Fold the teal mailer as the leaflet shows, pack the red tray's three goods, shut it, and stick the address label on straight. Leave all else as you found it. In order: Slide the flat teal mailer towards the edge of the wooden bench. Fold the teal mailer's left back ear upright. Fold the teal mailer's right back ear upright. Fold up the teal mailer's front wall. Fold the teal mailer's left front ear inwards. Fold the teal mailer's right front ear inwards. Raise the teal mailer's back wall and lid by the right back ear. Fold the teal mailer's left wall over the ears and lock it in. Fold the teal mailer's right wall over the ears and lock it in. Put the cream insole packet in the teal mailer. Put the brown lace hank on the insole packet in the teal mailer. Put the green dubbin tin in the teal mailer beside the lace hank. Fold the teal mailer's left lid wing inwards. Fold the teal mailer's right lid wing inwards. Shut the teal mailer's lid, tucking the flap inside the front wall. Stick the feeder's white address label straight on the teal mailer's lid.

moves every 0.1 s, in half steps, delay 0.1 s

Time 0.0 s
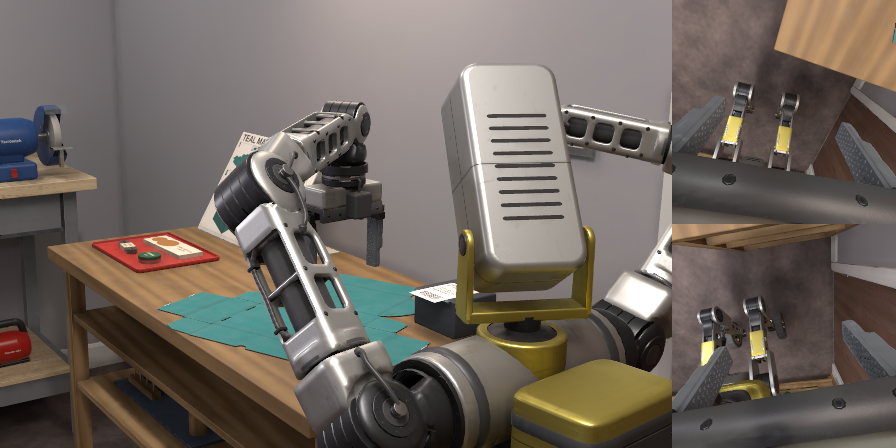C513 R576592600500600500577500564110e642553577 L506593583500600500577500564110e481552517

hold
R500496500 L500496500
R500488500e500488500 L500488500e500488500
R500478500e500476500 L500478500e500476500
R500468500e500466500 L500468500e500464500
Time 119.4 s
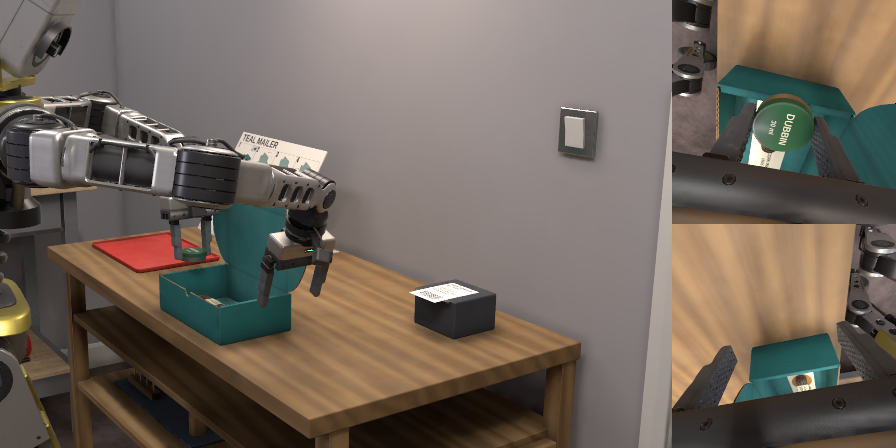C513 R482624648480594528419500441100e458556572 L429627723506599491582501558054e370558772

L565494409
L564498407
L563500410
L559514416
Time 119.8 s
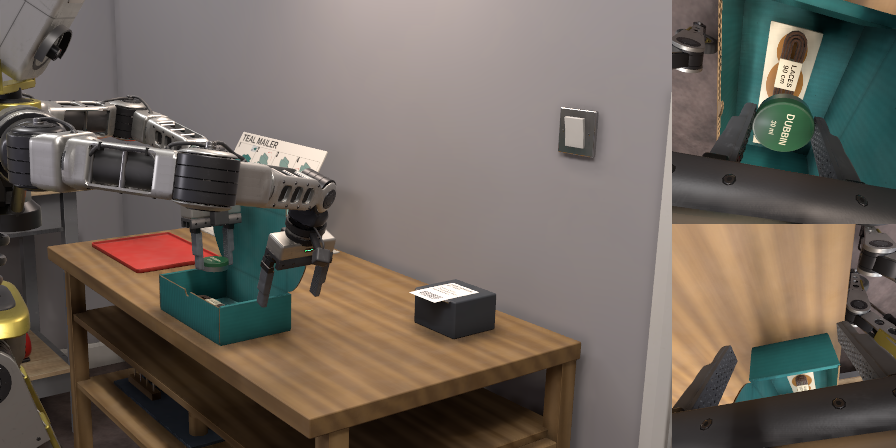C513 R483624647480594528419500441100e458557572 L444626701505599491582501558054e390560759

L552536427
L532570453
L513592482
L502580499
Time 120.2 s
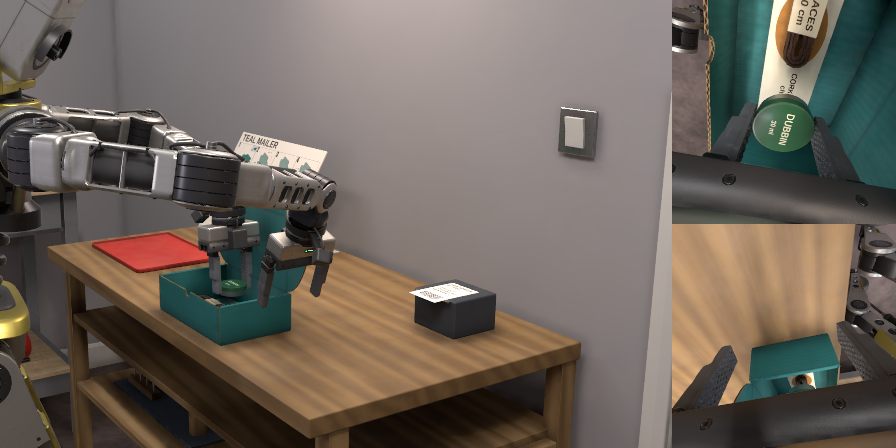C513 R483624647480594528419500441100e458557572 L453637688505599491582501558054e402565745

L499552503
L500530500
L501518502500500500516
L499510503
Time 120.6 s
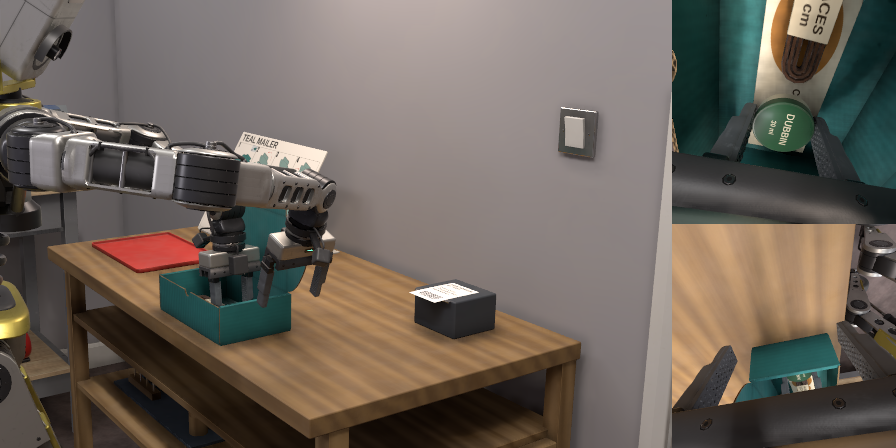C513 R482624647480594528419500441100e458557572 L454647688506599491582500558059e402572743

hold
hold
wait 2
L500456500
L500414500500500500460
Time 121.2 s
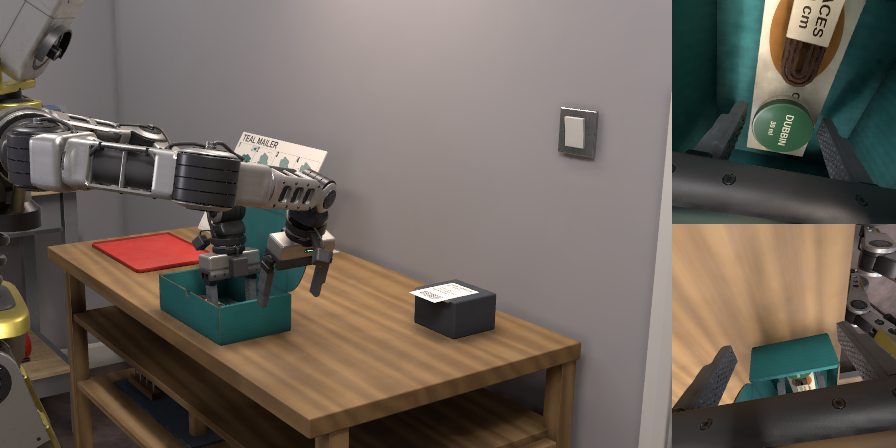C513 R482624647480594528419500441100e458557572 L453648688506599491582501558070e402573743

L497398506499500498460
L487408518496500497460
L472432545492500493472
L456458567486500491500e424478584
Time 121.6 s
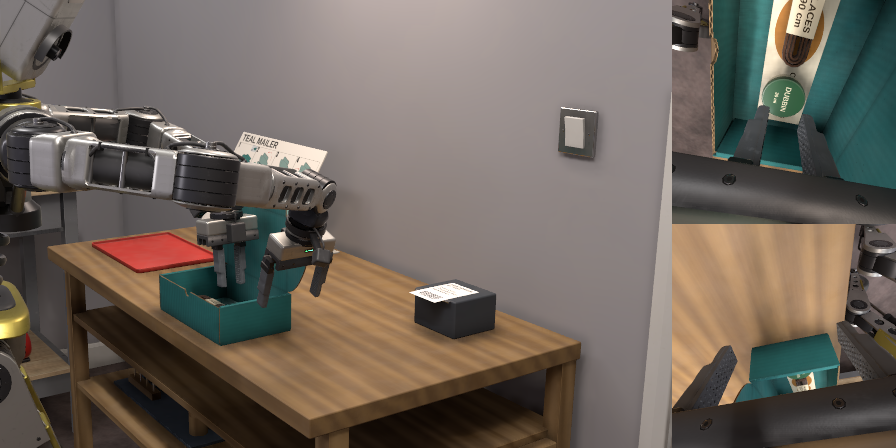C513 R483624647480594528419500441100e458557572 L452629690507599490582500558030e400563748

L447478578484500491500
L448484580483500489500
L446488581483500489500
L446486581484500491500
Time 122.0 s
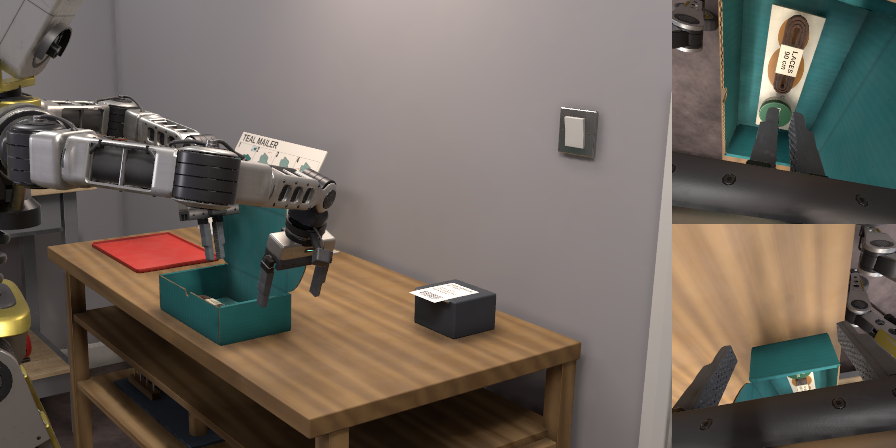C513 R482624647480594528419500441100e458557572 L442622706515597479582500558012e381560766

L446484581485500490500
R496500505 L446486581484500488500
R474504532 L446486581483500489500
R451508565 L449486582484502491500
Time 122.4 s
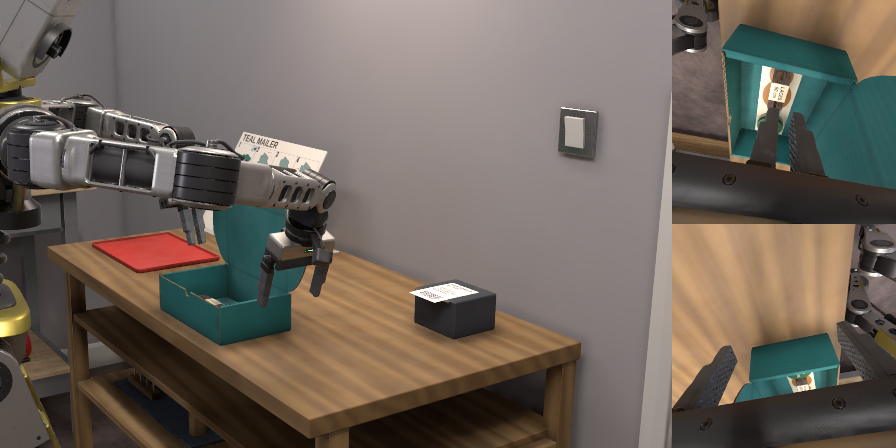C513 R482624648480594528419500441100e458557572 L430619723523592468581500558012e355561776

R440510580 L461486584483502489500
R440512578500502500500 L479488588482500487500
R445522570 L517492582482500487500
R452532559 L555498573482500487500e530504502
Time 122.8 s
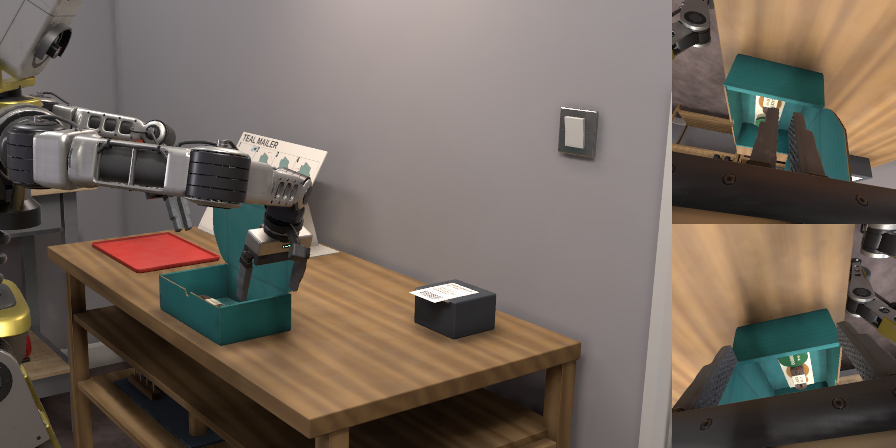C513 R471626663480594527419500442100e461558581 L422616741531584456582500558012e335560777

R472524537 L579504562483500489500e562516501
L579504555485500490500e567518498
R500500500 L548504531e548516497
L519500510e520506499
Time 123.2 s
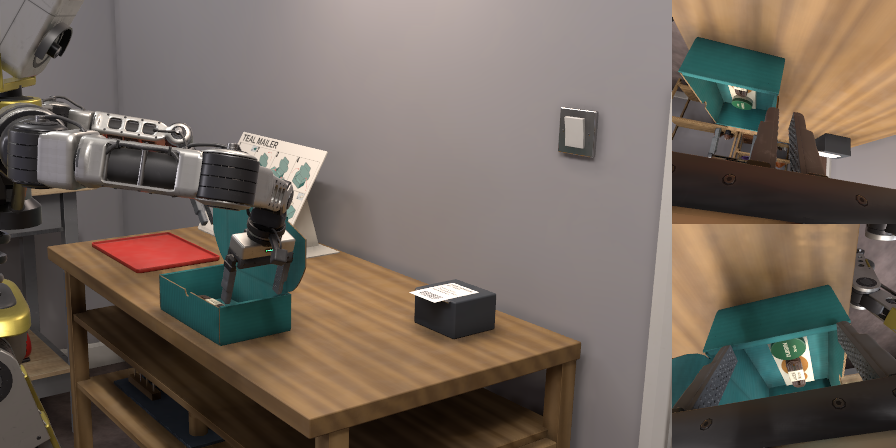C513 R464631671480594528419500442100e463560588 L436616755538575446582501558012e344563777

hold
hold
R500512500 L524500478
R498524501e501502506 L544500456500500500508
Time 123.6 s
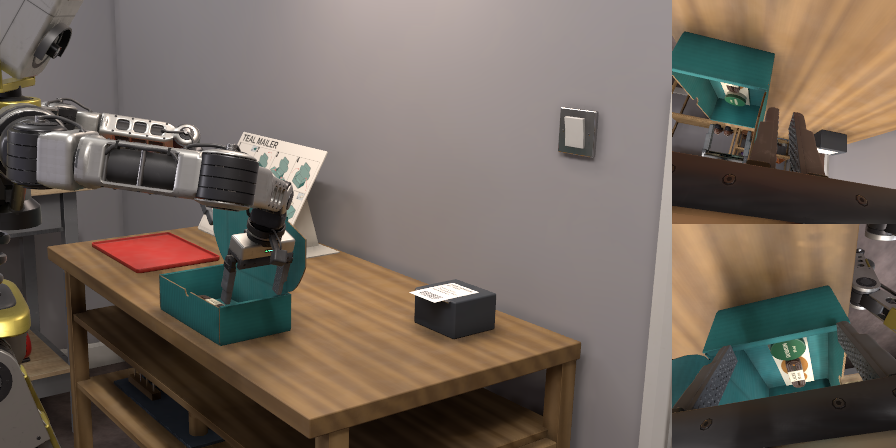C513 R464631671480594528419500442100e463560587 L438616757538574445582500558012e347564777

R497530499e500508504 L526500459
R500524500e500508504 L493500474500500500520
R498526496 L480500479
L487502471500500500510
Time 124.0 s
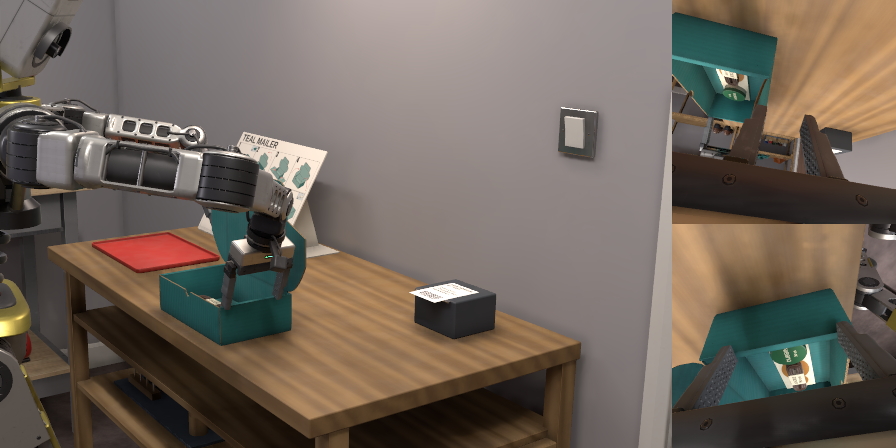C513 R464634671480594529418500442100e463561588 L443616750538575445582500558035e350564776

R498526496 L499502460
L506502452
L514500445
L520500444
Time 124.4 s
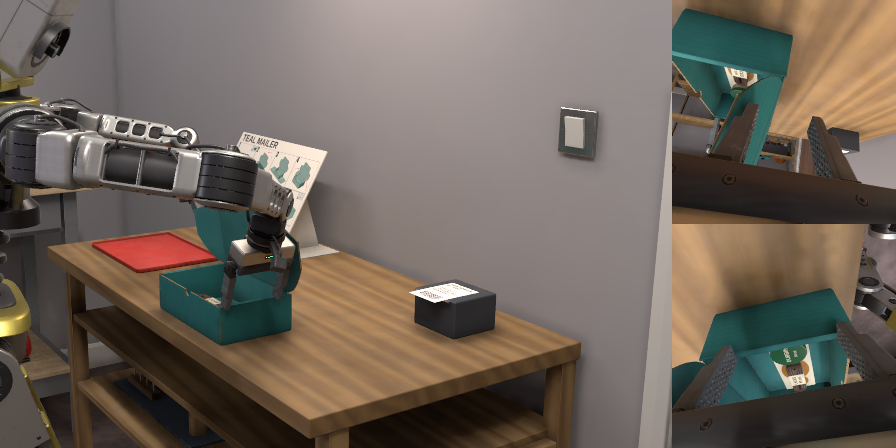C513 R464634671480594529419500442100e463561588 L441616743539575446582500558050e349564777

L524502451
L528502463
L532500476
R496526497 L534500487499500498460
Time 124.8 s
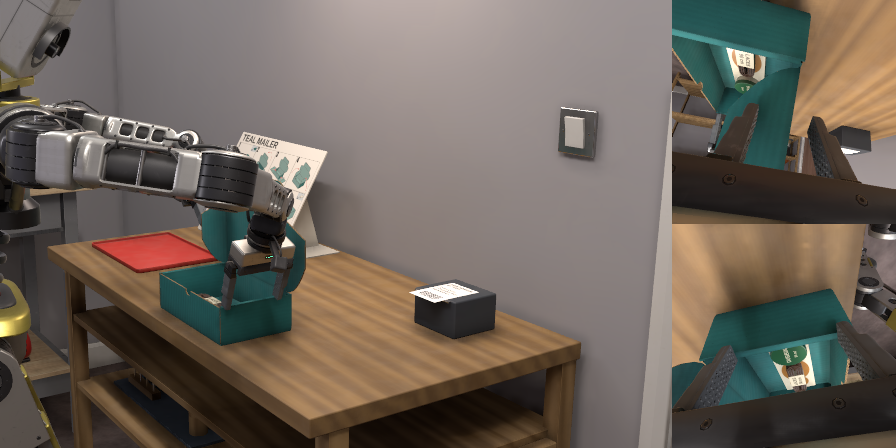C513 R464634671480594529419500442100e463561588 L444616732538575446582500557050e354564776

L527498490499500498460
L517496493500498500460
L509498495500498500492
hold
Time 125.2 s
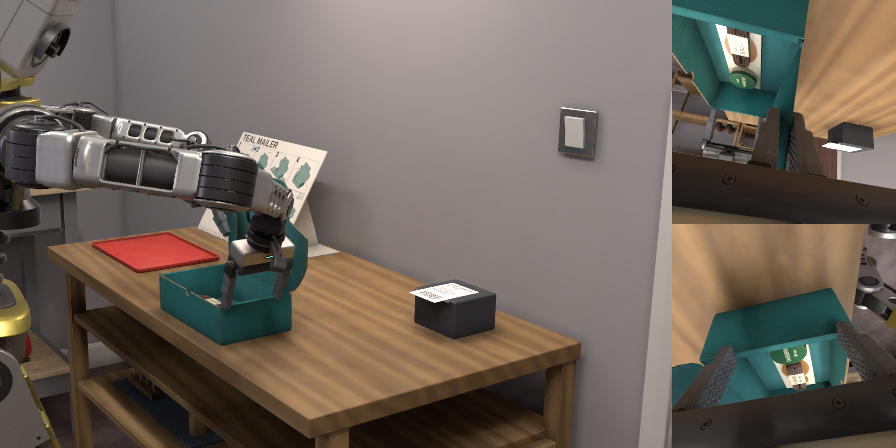C513 R464634671480593529418500442100e463561588 L449615730538574445582500557007e359565775

L504508500500500500495
L504516500
hold
hold
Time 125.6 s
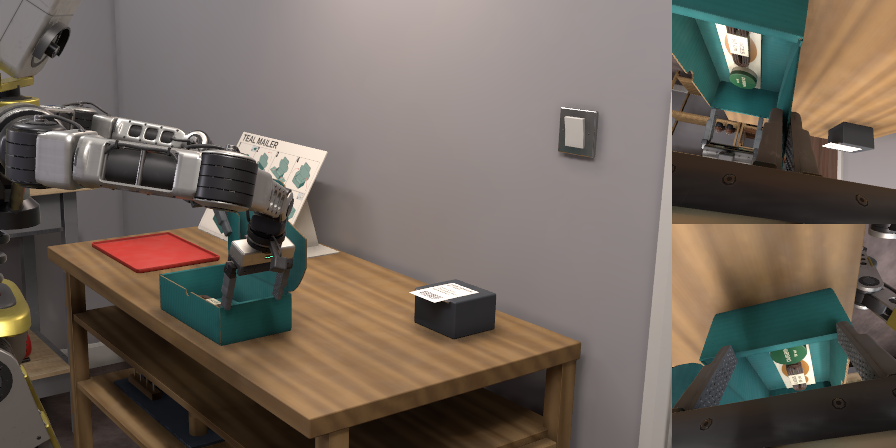C513 R464634671480593529418500442100e463561588 L449616730538574445582500557005e359565775

hold
hold
R506490490501500502460
R519456481505500504460
R539434472516500509460
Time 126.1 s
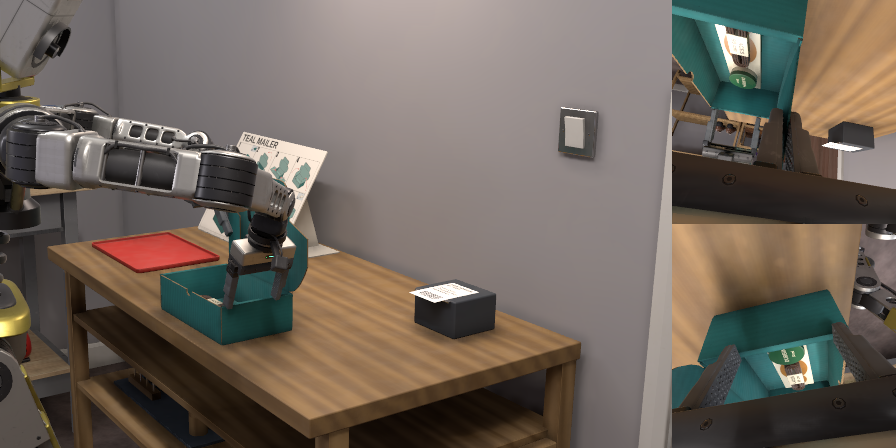C513 R465632670478593530418499442077e463561587 L450616730538574445582500557005e359565775

R552438461524500515460
R566450462526500518460 L498514501501498502500
R574458474524500519485
R581472500519500515500
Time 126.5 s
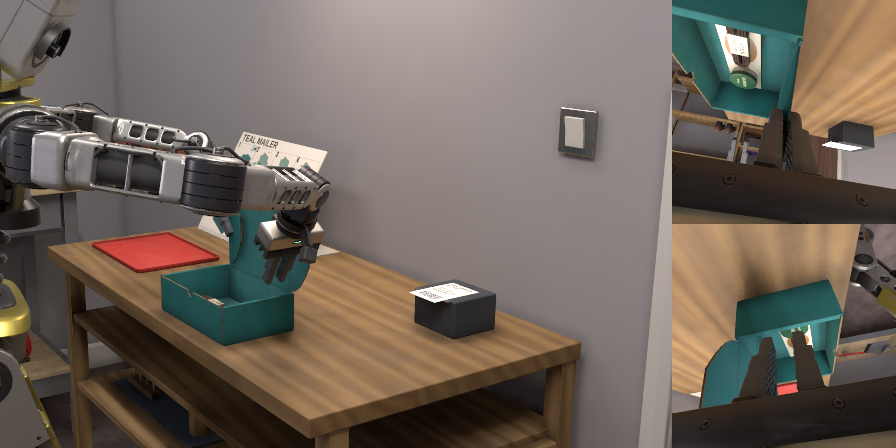C513 R475620663470586542418500442018e460560577 L450616729539574445582500557005e359565775

R586486524517500511500
R583496544514500509500
R575500551508500507500
R536500563504500503500
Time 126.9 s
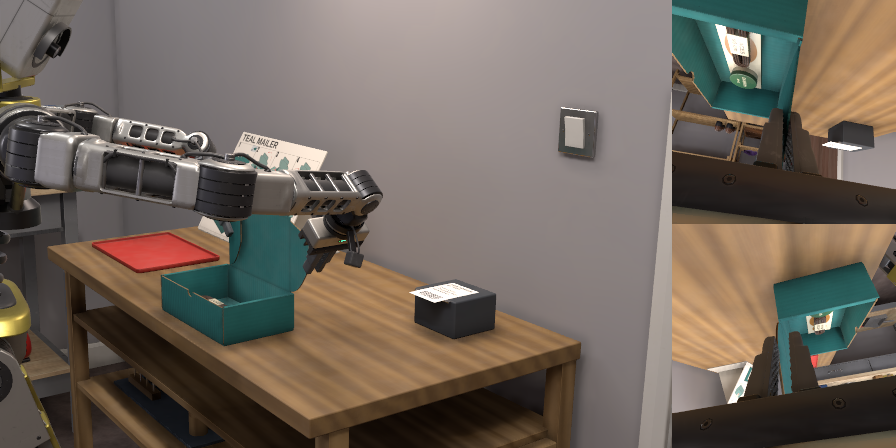C513 R494616668462575554418500442012e463564587 L450616729539574445582500557005e359565775

R494502569502500499508
R475502543
R476502506500500500520
R474502489
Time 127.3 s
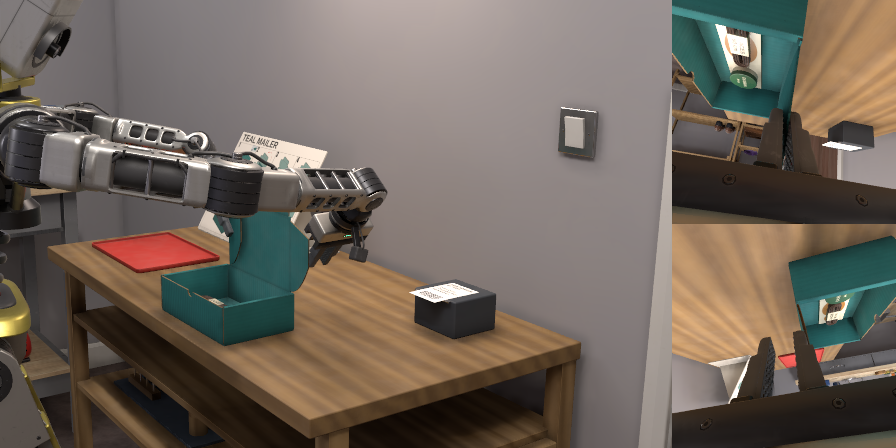C513 R494616678461574555418500442034e464565599 L450616729539574445582500557005e359565775

R468502495498500501510e495490466
R461502507
R457500521
R453500532
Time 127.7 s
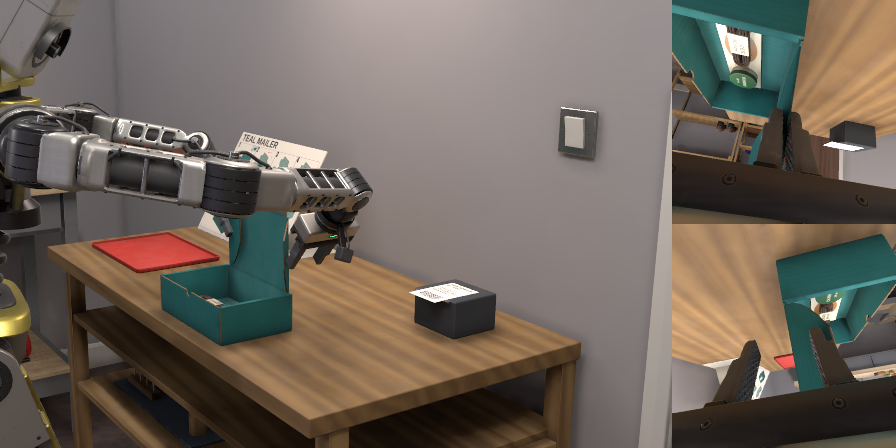C513 R487616678462575554418500442050e464564593 L450616729538574444582500557005e359565775

R455500535
R463500536
R473500535
R487502534
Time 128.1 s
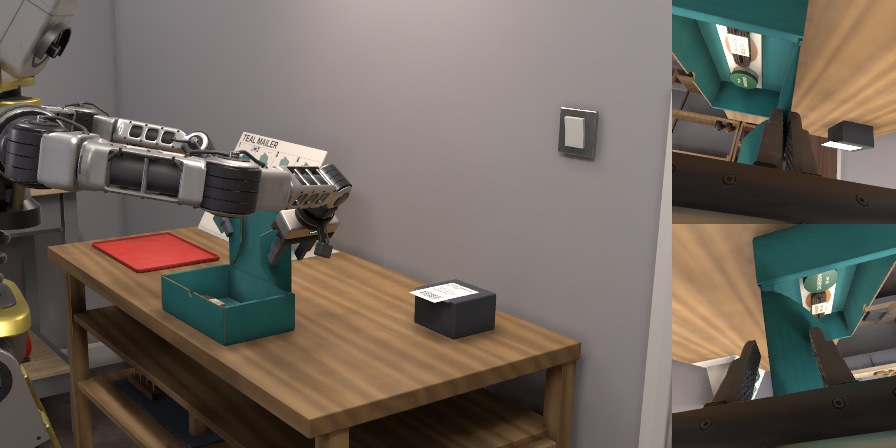C513 R479616684461575554418500442050e464564593 L450616729539574445582500557005e359565775

R497502533502500499460
R500500525500500500460
R498498517500502500460
R496498509501500502481
